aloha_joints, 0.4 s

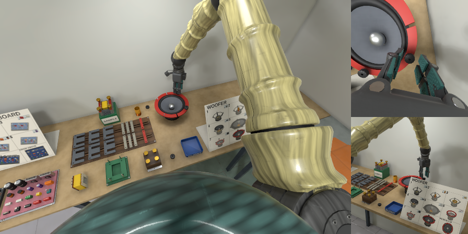R joints 117 12 7 81 -19 -37 132, 858 -299 154, 0 0 -100, 82 -57 0, 40. Torso joints 785. Base. Head -19 52. Camera 121 -25 846, 58 -20 -79, -33 -94 0
[2.034, 0.213, 0.114, 1.411, -0.328, -0.646, 2.305, 0.36, 0.785, 0.000, 0.000, 0.000, -0.334, 0.908]

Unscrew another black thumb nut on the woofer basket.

[2.002, 0.216, 0.121, 1.401, -0.351, -0.621, 2.322, 0.36, 0.784, 0.000, 0.000, 0.000, -0.334, 0.908]
